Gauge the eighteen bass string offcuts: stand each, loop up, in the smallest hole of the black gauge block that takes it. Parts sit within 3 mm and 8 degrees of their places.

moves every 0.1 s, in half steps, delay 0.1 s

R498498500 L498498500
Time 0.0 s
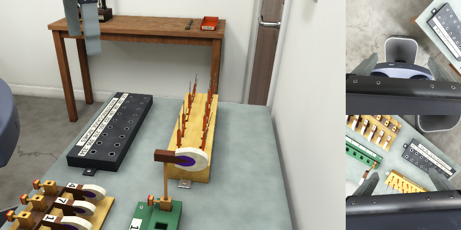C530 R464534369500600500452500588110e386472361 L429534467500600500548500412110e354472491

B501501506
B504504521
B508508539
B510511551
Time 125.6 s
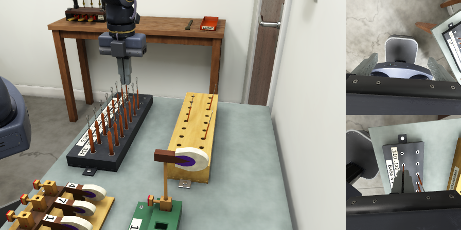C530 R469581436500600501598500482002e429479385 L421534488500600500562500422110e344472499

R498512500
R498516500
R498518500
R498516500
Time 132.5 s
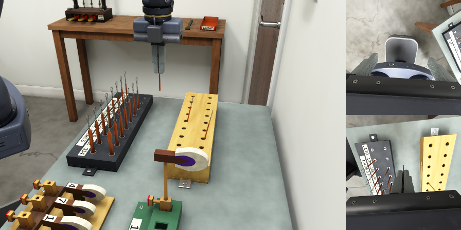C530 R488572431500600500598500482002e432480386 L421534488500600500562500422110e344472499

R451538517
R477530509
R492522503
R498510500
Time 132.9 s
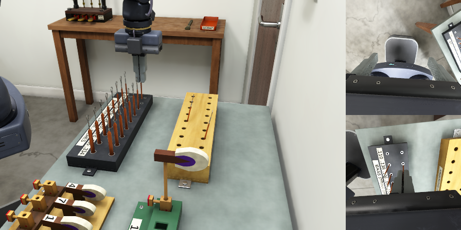C530 R479580435500600500598500482002e432481387 L422534488500600500562500422110e344472499

hold
hold
R498500500
R498504500
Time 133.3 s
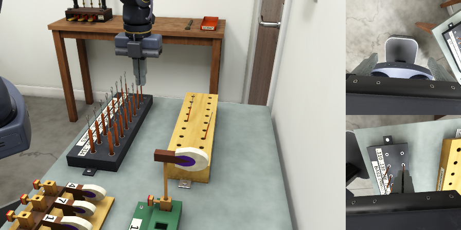C530 R479581435500600500598500482002e433481387 L421534488500600500562500422110e344472499

R498508500
R496510500
R496512500
R498514500
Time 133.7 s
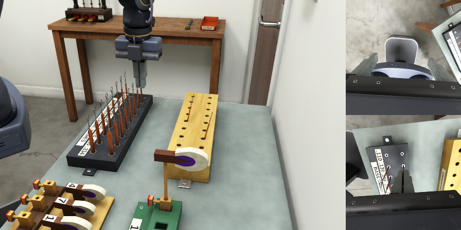C530 R479583434500600500598500482002e434481387 L421534488500600500562500422110e344472499

R498516500
R498516500
R498514500
R498510500
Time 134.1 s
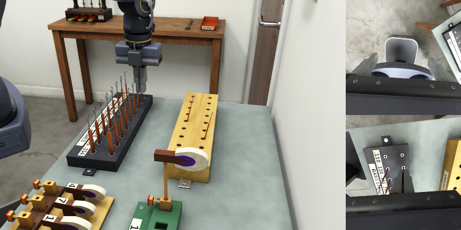C530 R479587435500600500598500482002e436482388 L422534488500600500562500422110e344472499

hold
hold
R498500500500500500522
hold
hold
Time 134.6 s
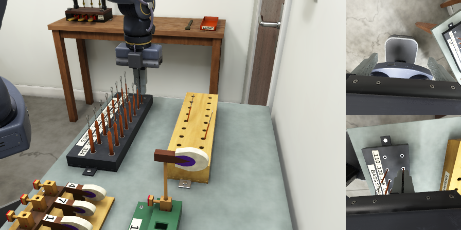C530 R479588435500600500598500482009e436482388 L421534488500600500562500422110e344472499

hold
hold
hold
hold
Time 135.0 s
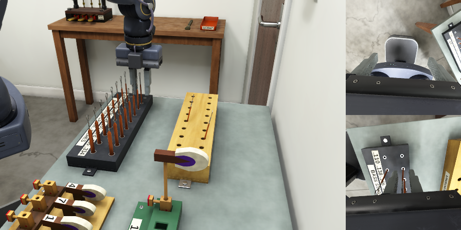C530 R479588435500600500598500482024e436482388 L422534488500600500562500422110e344472499

hold
R498486500
R498472500
R498448500
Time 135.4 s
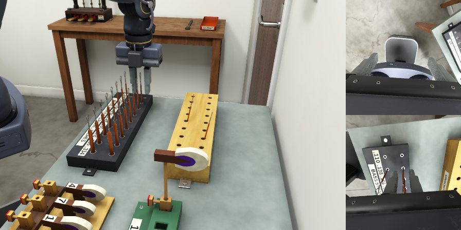C530 R479585434500600500598500482024e435482388 L422534488500600500562500422110e344472499

R498428500
R500414498
R506410492
R521416477
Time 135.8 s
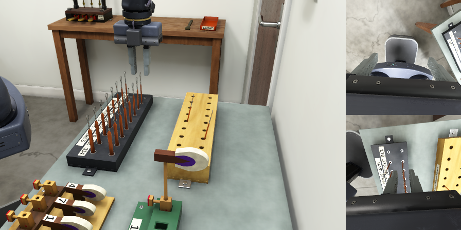C530 R480568434500600501598500482024e427478385 L421534488500600500562500422110e344472499

R539430458
R556452443
R568466432e519510489
R571486428
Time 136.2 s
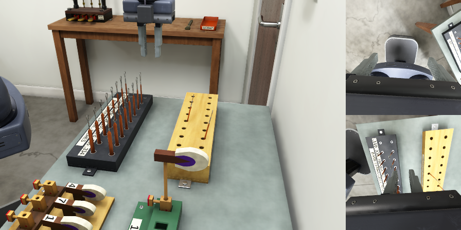C530 R491557423500600501598500482024e427478383 L421534488500600500562500422110e344472499

R571502428
R568518432
R566536436
R551554449
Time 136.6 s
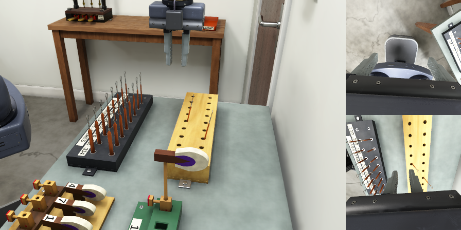C530 R506561408499600501598501482024e435483382 L422534488500600500562500422110e344472499

R536570462
R515580481
R502582494
R498572500e524522496
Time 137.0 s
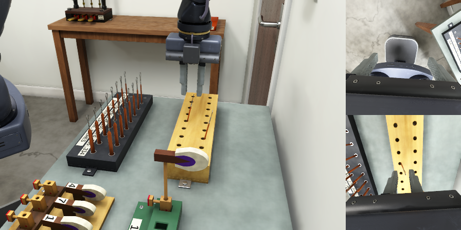C530 R511577403500600500598501482024e442488382 L422534488500600500562500422110e344472499

R498560502
R496540502
R496522502
R496510500
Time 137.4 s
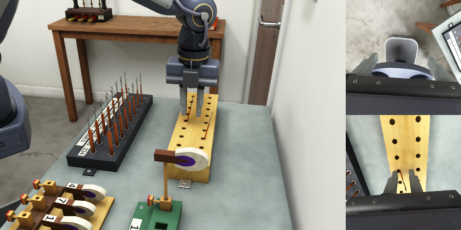C530 R511587403500600500598500482024e445491381 L422534488500600500562500422110e344472499

hold
hold
hold
R488496503500500500491
R480496505500500500476
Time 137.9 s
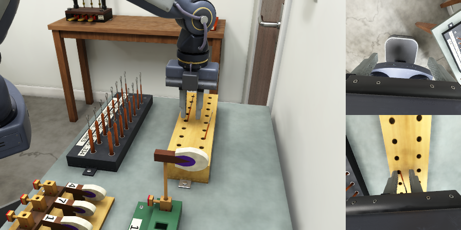C530 R511588403500600500598500482024e445491381 L422534488500600500562500422110e344472499

R482498503
hold
R498498500
hold
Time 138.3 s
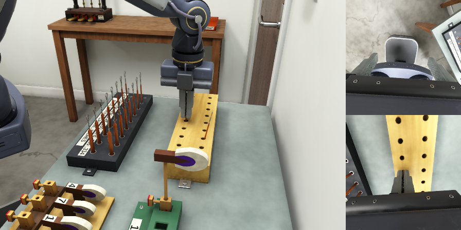C530 R509588403500600500598500482001e444490381 L422534488500600500562500422110e344472499

hold
hold
hold
R498484500
R498468500
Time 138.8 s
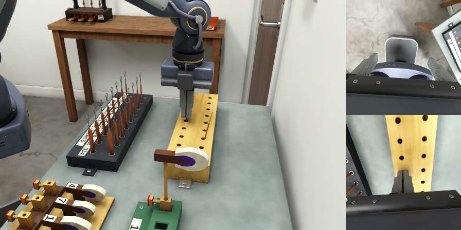C530 R509587403500600500598500482001e444490381 L422534488500600500562500422110e344472499

R496442500
R496422502
R489410509
R481408519
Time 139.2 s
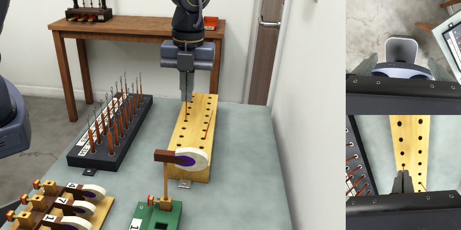C530 R508572404500600500598500482001e438485381 L422534488500600500562500422110e344472499

R464414536
R449424553
R436440566
R429454574
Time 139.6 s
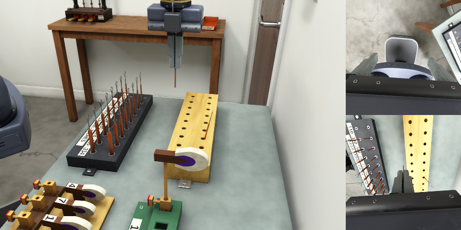C530 R499556414500600500598500482001e429479382 L422534488500600500562500422110e344472499

R425470575
R423480577
R423496581
R425514577500500500500e498498504
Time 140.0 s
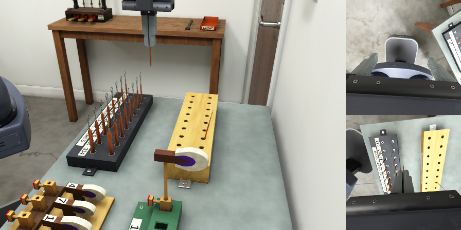C530 R483552431500600500598500482001e423476384 L421534488500600500562500422110e344472499

R434538568
R444560557
R459580541
R477590523
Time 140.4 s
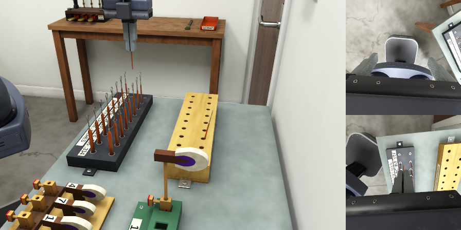C530 R472564444500600500598500482001e426477386 L421534488500600500562500422110e344472499

R490584507
R496566502
R498546500
R498526500
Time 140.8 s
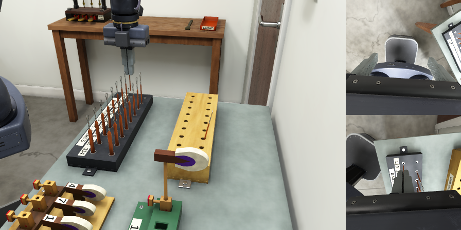C530 R471579445500600500598500482001e433480389 L422534488500600500562500422110e344472499

hold
R498502498
hold
hold
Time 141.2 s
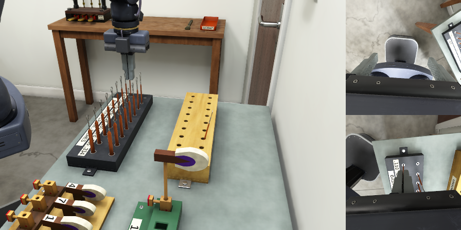C530 R470581445500600500598500482001e433480390 L421534488500600500562500422110e344472499

R498500500
R498502502
R498506502
R498508500
R498512500
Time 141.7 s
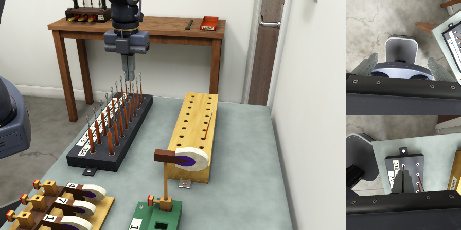C530 R471582445500600500598500482001e434481390 L421534488500600500562500422110e344472499

R498514500
R498518500
R498518500
R498514500
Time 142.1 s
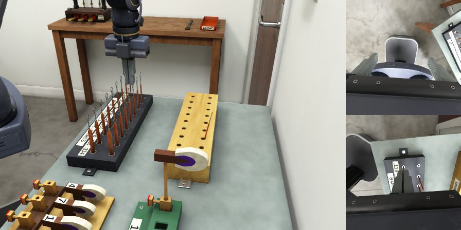C530 R470586445500600500598500482001e436482391 L421534488500600500562500422110e344472499

R498510500
hold
hold
hold
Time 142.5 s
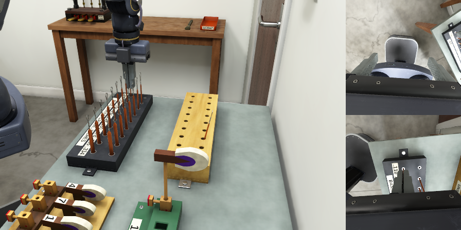C530 R470588445500600500598500482001e437482392 L421534488500600500562500422110e344472499

hold
R498500500500500500523
hold
hold
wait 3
